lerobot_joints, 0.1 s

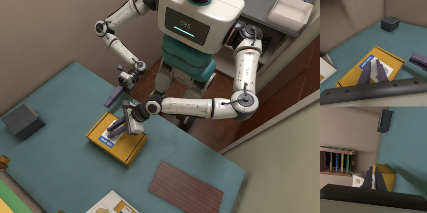R joints 47 42 -91 120 -39 -81 8, 541 -145 104, 99 0 -10, -10 0 -99, 10. L joints 85 23 -99 87 -126 38 43, 635 -36 102, 58 -48 -66, -64 -77 -1, 20. Torso joints 335. Base. Camera 733 247 794, -42 -23 -88, -57 82 6
{"right_j1.pos": 46.9, "right_j2.pos": 42.3, "right_j3.pos": -91.4, "right_j4.pos": 119.9, "right_j5.pos": -38.8, "right_j6.pos": -80.7, "right_j7.pos": 8.4, "right_grip.pos": 8, "left_j1.pos": 85.0, "left_j2.pos": 23.2, "left_j3.pos": -98.7, "left_j4.pos": 87.3, "left_j5.pos": -126.2, "left_j6.pos": 37.7, "left_j7.pos": 42.7, "left_grip.pos": 16, "t1.pos": 335.0, "forward.pos": 0.0, "left.pos": 0.0, "turn_left.pos": 0.0}

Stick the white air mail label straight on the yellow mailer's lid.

{"right_j1.pos": 46.9, "right_j2.pos": 42.2, "right_j3.pos": -91.4, "right_j4.pos": 119.8, "right_j5.pos": -38.8, "right_j6.pos": -80.7, "right_j7.pos": 8.3, "right_grip.pos": 8, "left_j1.pos": 85.9, "left_j2.pos": 24.8, "left_j3.pos": -99.0, "left_j4.pos": 93.0, "left_j5.pos": -129.1, "left_j6.pos": 40.2, "left_j7.pos": 47.4, "left_grip.pos": 16, "t1.pos": 335.2, "forward.pos": 0.1, "left.pos": -0.1, "turn_left.pos": 0.0}
